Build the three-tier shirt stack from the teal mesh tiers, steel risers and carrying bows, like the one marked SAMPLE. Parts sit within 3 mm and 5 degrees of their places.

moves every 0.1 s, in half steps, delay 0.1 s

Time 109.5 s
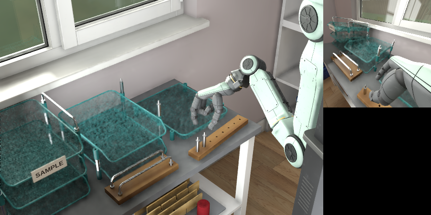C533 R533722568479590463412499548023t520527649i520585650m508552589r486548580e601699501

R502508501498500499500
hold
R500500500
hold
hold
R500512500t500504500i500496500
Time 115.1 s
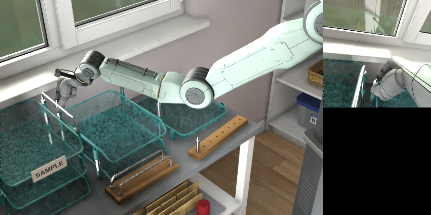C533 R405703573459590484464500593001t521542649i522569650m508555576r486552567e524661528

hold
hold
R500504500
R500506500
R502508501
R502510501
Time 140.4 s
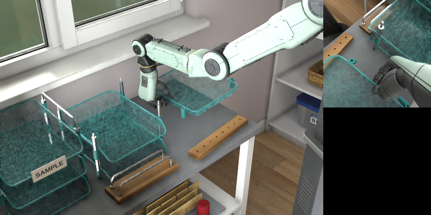C533 R499727615553574543451567445001t520542649i528563650m506562649r483559646e543653554

R501474498e497456501
R501488498
hold
hold
hold
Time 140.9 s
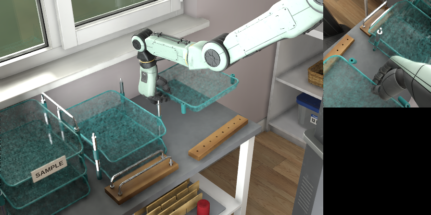C533 R499723615553573543451567445001t520542649i528563650m506562649r483559646e543645554

hold
R501488498503504499500
R500476496501508498500
R498464493501514498500
R498454493501520498500
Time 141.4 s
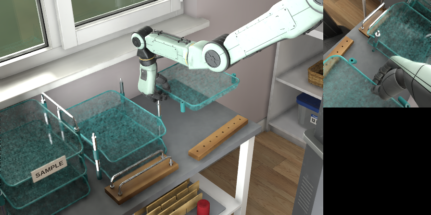C533 R499719614554574540448567447001t520542649i528563650m506562649r483559646e543646554

R497448492500526500500
R494442493500530500500
R491440496500534500500
R487444499500536500500
R484450502500536500500
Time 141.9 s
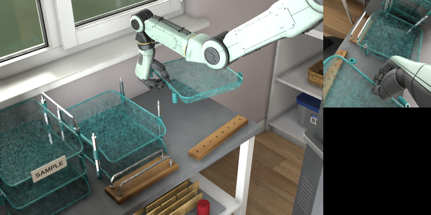C533 R497704612561576523434565462001t520542649i528563650m506562649r483559646e543644556

R483454506502538501500
R483462511503538499500
R483466511501536498500
R482472513500536500500
R482476514500536500500
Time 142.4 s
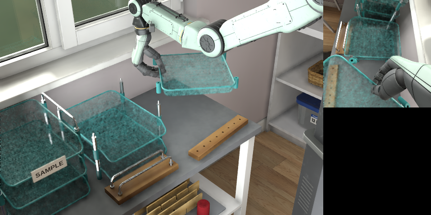C533 R493694613564577500424564488001t520542649i528563650m506562649r483559646e540637561

R483478517500536500500
R483480517502536501500
R484484515502536501500
R485488518502536501500
R487492518500536500500
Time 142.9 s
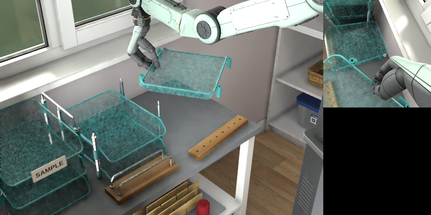C533 R487689617559578478423562516001t520542649i528563650m506562649r483559646e538628567

R487492517500536500500
R490494515502536501500
R492496514503536499500
R493496512501536498500
R496494511500536500500
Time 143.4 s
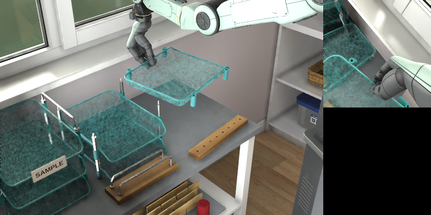C533 R484688621547579460433561543001t520542649i528563650m506562649r483559646e538623571

R498496510500536500500
R502498507500536500500
R503498503499536497500
R504500501499536497500
R504498500498536499500
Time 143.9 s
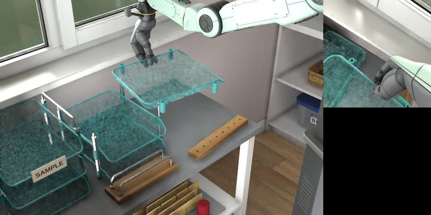C533 R483688623530580447452560564001t520542649i528563650m506562649r483559646e540625572

R506500496496534499500
R507502494497534497500
R507504492497536497500
R506504490498536499500
R508504486498536499500
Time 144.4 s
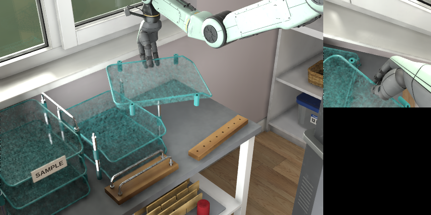C533 R483689621510579440478560576001t520542649i528563650m506562649r483559646e544633569

R506506483496536499500
R505508481494536498500
R506508479494536498500
R505510476496536499500
R502508473496534500500
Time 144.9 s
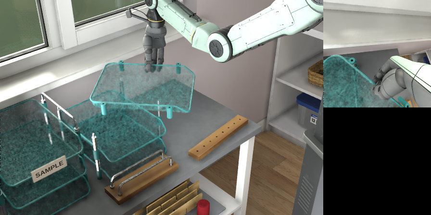C533 R484691616489579440506561579001t520542649i528563650m506562649r483559646e548642563

R501506470494534500500
R499506470496534500500
R497506469496532500500
R493504467496532500500
R488502465495532502500
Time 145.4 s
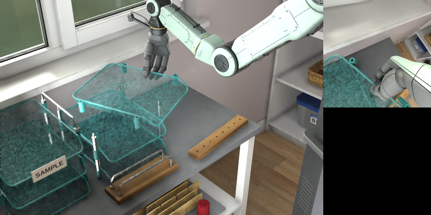C533 R482694608469578445531562572001t520542649i528563650m506562649r483559646e551651555

R481500465493530502500
R474496467493528502500
R473496470495524502500
R475498475497520503500
R481500482496514505500t500517494i499488495m500497498
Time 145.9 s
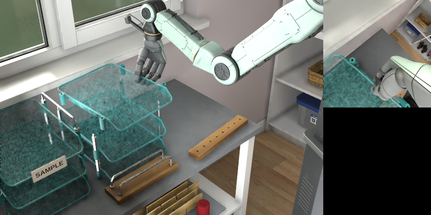C533 R475694599455576454549564559001t520542649i528563650m506562649r483559646e550654549

R489502489496510505500
R496500494
R499498497
R498498499
R500498500499500504500
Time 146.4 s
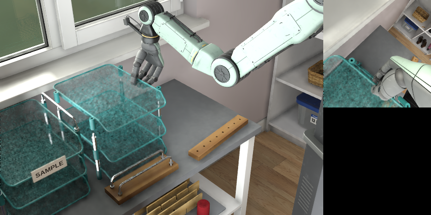C533 R473694597451575456552566555001t520543649i528563650m506562648r483559646e550655547

hold
R502498501
hold
hold
R500500500
R500506500497500503500
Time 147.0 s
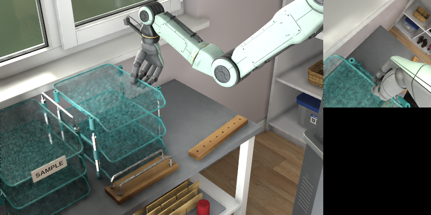C533 R473694597450575456551566555001t520542649i528563650m506562648r483559646e550655547

R501508498
R503508499499500504500
R500508500
R500508500
R500508500
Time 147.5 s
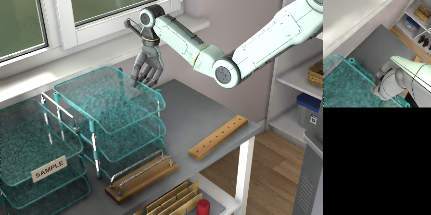C533 R472697597450574456550567555001t520542649i528563650m506562648r483559646e551656547

R503508499
R503504499
R502502501
hold
R500498500
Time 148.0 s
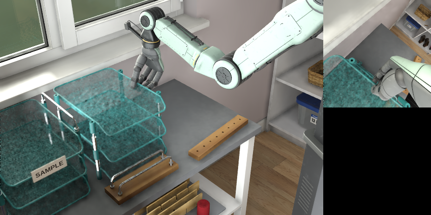C533 R473699597450574456551567555001t520542649i528563650m506562648r483559646e551657547

hold
hold
hold
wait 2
R501502498500500500500
R501504498
